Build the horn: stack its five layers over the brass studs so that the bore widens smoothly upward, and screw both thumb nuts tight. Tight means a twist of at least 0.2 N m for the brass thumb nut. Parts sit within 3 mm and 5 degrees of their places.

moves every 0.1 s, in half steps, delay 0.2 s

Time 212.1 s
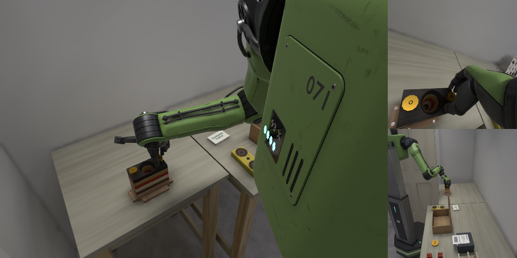C538 R467641390500600498488502599036t515521624i524572625m506572626r490540565e544580386

R501502496502404504500
R502500497501404503500t500503500i500499500m500498500
R503500499500404500500t501508499i499497500m500496499r500500499
R499500502499404497500t500503500i500499500m500498500r500500501
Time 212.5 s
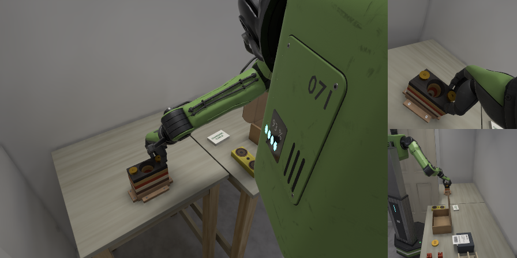C538 R467641390499600501424498566036t515521624i524572625m506572626r490540566e549559401

R498500503499404497500t500499500m500501500r500500501
R499498502500414500500t500501500i500499500m500499500
R499498502499436504500t500506499i499497500m500497499r500500498
R501498503501462506500t500504500i500495500m500495500r500500499
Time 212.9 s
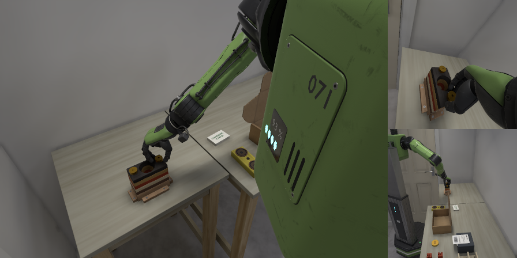C538 R468641390500600501400500499031t515524624i524571625m506570625r490540566e539540411

R502498501501482503500t500499500i500496500m500496500
Ri500496500m500496500r500500501
R500500500500500500500t500503500i500499500m500499500
Rt501510498i500497499m500497499r500500498
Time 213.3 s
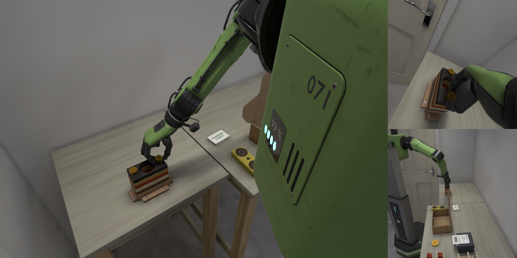C538 R468641390496600501404497473023t515527624i524566625m506565625r490540565e537538412

Rt501517496i499494498m500494497r500500497
Rt501512497i499496499m500496498r500500497
R498500499500508500500t501511497i499495499m500495498r500500497
R498500499499522497500m500494498r500500497
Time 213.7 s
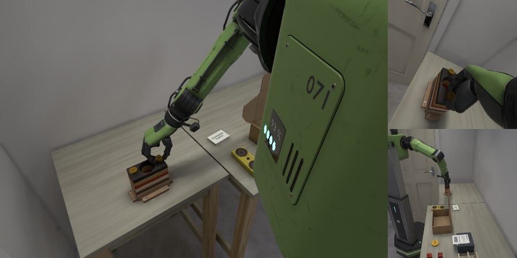C538 R468641390497600501404497474018t515530624i523564625m506564625r490540563e537538412

R498500499499538494500t501511497r500500497
R497500501498556496500t502512496i499494498r500501497
R498500499498568499500t502513496r500501497
R501500498499572502500t502516495m499494498
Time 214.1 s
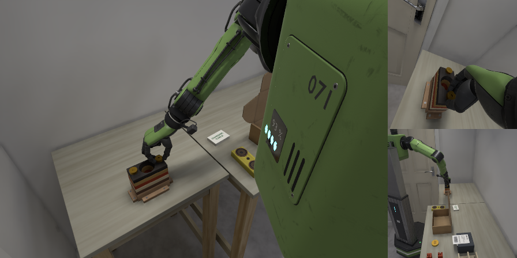C538 R467641390499600500400499495018t515530624i523564625m506563624r490541560e540541411

R499502497501572503500t502517495i499493498m499493498r500501498
R499502497502570501500
R499500497500570500500t502517495r500501499
R498502499498572499500i499492498m500492497
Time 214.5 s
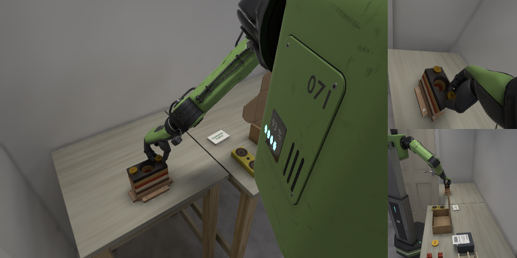C538 R467641390498600500412498548017t515531624i523563625m506563625r490542557e549556403

R497500501498572496500
R497500501498570496500
R499500502497570498500t503515496
R499500502497570498500
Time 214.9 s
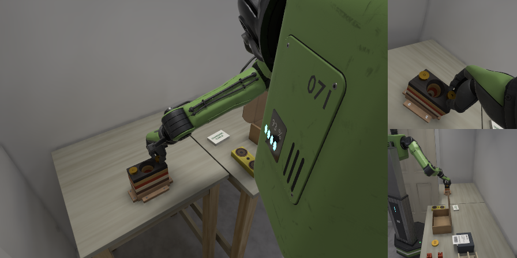C538 R467641390499600500450500586017t514531624i524564625m506564625r490543556e548574390

R499500502498570499500t503513496i499493498m500493497
R501500503501572498500m500494498
R499502502501564498500t501506498i499497499m500497499
R499502502503548499500t499500500i499500500m500500501
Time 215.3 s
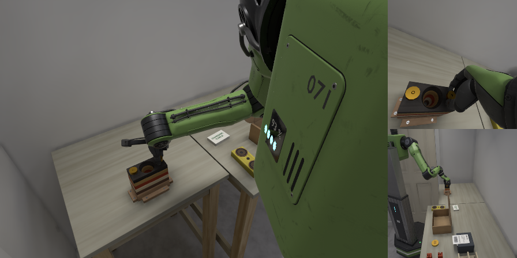C538 R467641390499600498501502600017t515531624i524564625m506563625r490543556e538585381

R501500503503530499500t499499500i500502500m500502500
R501502503501516498500t500498500i500503500m500503500
Rt501497500i500504500m500504500
R499500502500502500500t501493500i500506500m500506500r500499503
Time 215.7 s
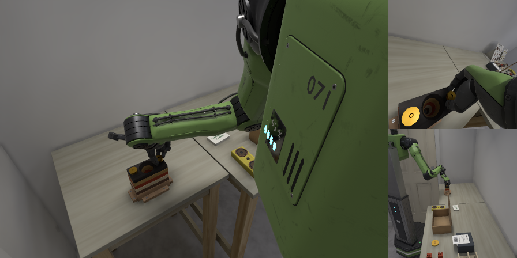C538 R467641390499600500533500594021t514529624i523565625m506565625r490543556e532588377

R502498501500492500500t501493500m500505500r500499505
R500498500497472501500r500499505
R500500500497446501500t500499500r500499505
R501500498497422501500r500499505
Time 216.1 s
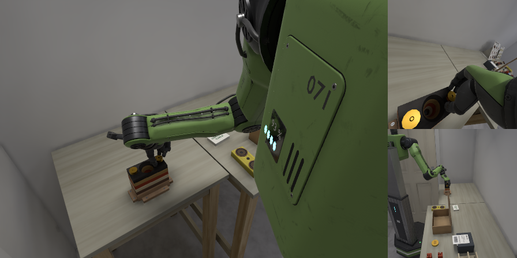C538 R467641390500600499529501596034t515522624i523571625m506571625r490542560e534587378

R502500497500408500500
R502500494503404502500
R502500494502404504500
R502502494502404504500
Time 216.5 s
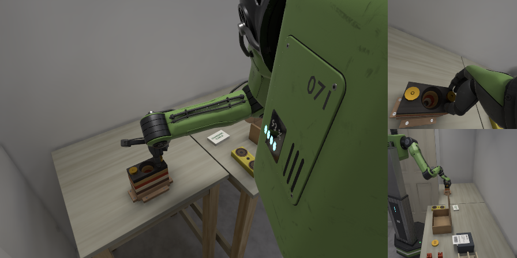C538 R467641390501600499470501595035t515522624i523572625m506572625r490540565e546576389

R502502497501404503500t500502500m500499500
R502500501500404500500t500508499i500497500m500496499r500500499
R499498502499402497500t500503500i500499500m500499500r500500501
R499498502499402497500t501507498i500496499m500496499r500500499
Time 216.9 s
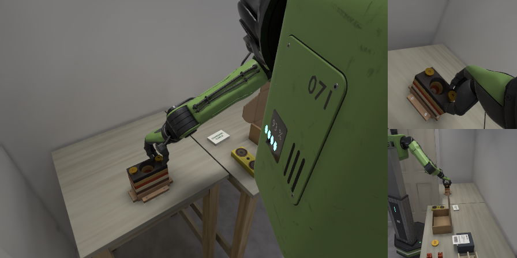C538 R468642389499600501414498551033t515523624i523572625m506571625r490541566e548553404

R499500502500416500500t500499500i501500500m501500500r500500501
R501500503501438506500t500504500i500498500m500498500r500500499
R501498503501460506500t499500501i500498501m500497501r500500501
R502498501501482503500t500502501i500497501
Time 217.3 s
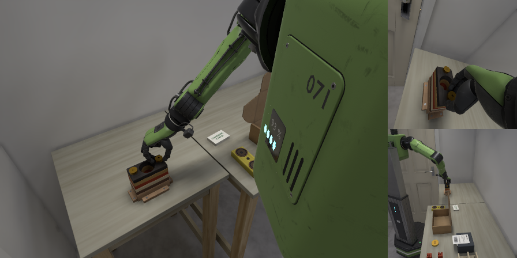C538 R467641390499600501401499486026t515528623i524569625m506569625r490540566e538539412

Rt500497500i500496500m500496500
R498500499500500500500t500501500i500499500m500499500
Rt500509498i499496499m500496499r500500498
R500500500t501517496i499493498m500493497r500500497
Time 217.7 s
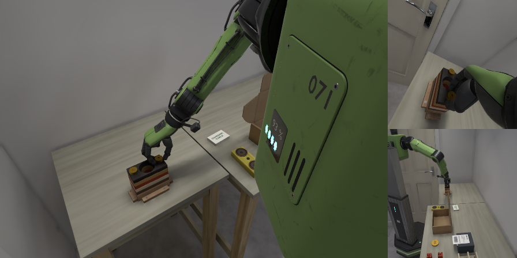C538 R468641390496600501404497474022t515528624i524565625m506565625r490540566e537538412

Rr500500497
R498500499498508499500t501516495i499494498m500492497r500500497
R497500501498522496500t501516495i499493498m500491497r500500497
R496500499499540494500t501515495r500500497
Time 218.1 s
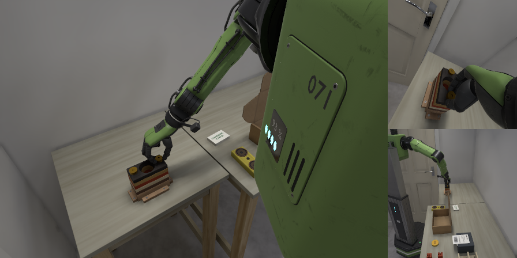C538 R468641390496600501403497474017t516531624i523563625m506564625r490541563e537539412

R497500501499556497500r500500497
R498500499498568499500i499495499m499492498r500501497
R501500498499572502500t501514496i500496499m499493498
R501502498501572503500i500496499m499494497r500501498
